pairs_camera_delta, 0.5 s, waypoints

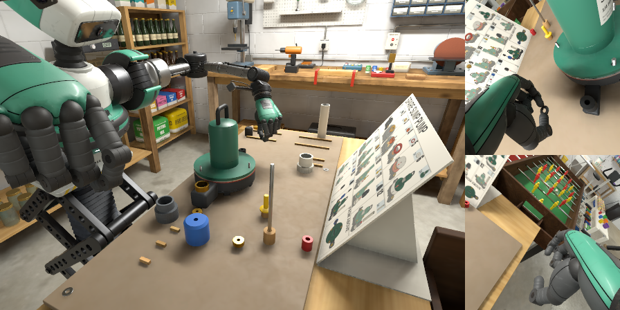R -141 31 240, 2 90 43, 94 13 -32, 25, tips 16 19 106, 16 74 108, 6 43 74, -10 40 66, -21 39 60. L 105 -50 894, 3 90 44, -24 -42 88, 4, tips 18 -33 107, 19 -60 108, 7 -44 64, -10 -43 57, -22 -41 52. Base. Camera 1254, -3 -90 -43

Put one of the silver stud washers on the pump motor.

R: position x=+0 y=+0 z=+0 grip=-1 thumb thumb_x=+0 thumb_y=+1 thumb_z=+0 index index_x=+0 index_y=+0 index_z=+0 middle middle_x=+0 middle_y=+0 middle_z=+0 ring ring_x=+0 ring_y=+0 ring_z=-1 little little_x=+0 little_y=+0 little_z=+0 | L: position x=-39 y=+37 z=-108 rotation rx=+0.8 ry=+25.8 rz=+12.8 grip=-4 thumb thumb_x=+0 thumb_y=-4 thumb_z=-2 index index_x=+0 index_y=+5 index_z=-2 middle middle_x=+0 middle_y=+1 middle_z=+0 ring ring_x=+0 ring_y=+0 ring_z=+0 little little_x=+0 little_y=+0 little_z=+0 | base forward=+0 left=+0 turn_left=+0.0
